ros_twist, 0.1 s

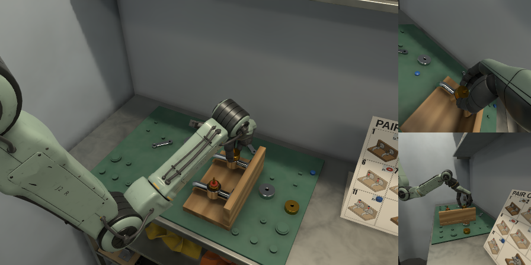R 620 -44 115, -1 1 -100, 95 30 -1, 33, tips 19 29 148, 31 81 150, 8 81 149, -14 50 69. Base. Camera 7 -443 841, 56 49 -66, 64 -77 -3

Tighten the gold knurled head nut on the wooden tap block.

twist: {linear: {x: -0.007, y: -0.002, z: 0.001}, angular: {x: -0.01, y: 0.04, z: -1.27}}
gripper: {position: 0.017}
thumb: {thumb_x: 0.002, thumb_y: -0.011, thumb_z: 0.000}
index: {index_x: 0.000, index_y: 0.000, index_z: 0.000}
middle: {middle_x: 0.000, middle_y: 0.000, middle_z: 0.000}
ring: {ring_x: 0.000, ring_y: 0.010, ring_z: -0.003}
cmd_vel: {linear: {x: 0.000, y: 0.000}, angular: {z: 0.00}}
